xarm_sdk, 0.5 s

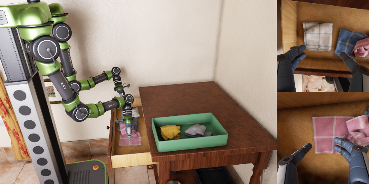R 439 -56 684, 0 0 -100, 8 100 0, 57, tips 0 -38 146, 12 36 147, -12 37 146. L 443 286 762, 21 -2 -98, -8 -100 0, 90, tips 0 54 146, 12 -53 147, -12 -52 147. Base. Camera 363 -1187 1542, 12 89 -43, 99 -16 -5
right.set_servo_cartesian([439.4, -55.9, 683.7, 179.8, -0.1, 175.3])
right.set_gripper_position(387)
right.move_thumb(0.0, -37.9, 145.5)
right.move_index(11.5, 36.4, 146.6)
right.move_middle(-11.5, 36.7, 146.4)
left.set_servo_cartesian([442.8, 285.6, 761.9, 180.0, -12.1, -4.8])
left.set_gripper_position(603)
left.move_thumb(0.0, 54.2, 145.6)
left.move_index(11.5, -52.5, 146.9)
left.move_middle(-11.5, -52.3, 146.9)
base.move(0.0, 0.0, 0.0)

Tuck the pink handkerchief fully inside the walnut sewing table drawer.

right.set_servo_cartesian([439.3, -55.1, 674.7, 179.9, -0.1, 174.8])
right.set_gripper_position(314)
right.move_thumb(0.0, -32.9, 145.5)
right.move_index(11.5, 31.4, 146.6)
right.move_middle(-11.5, 31.7, 146.4)
left.set_gripper_position(605)
left.move_thumb(0.0, 54.0, 145.9)
left.move_index(11.5, -52.4, 147.0)
left.move_middle(-11.5, -52.7, 146.9)
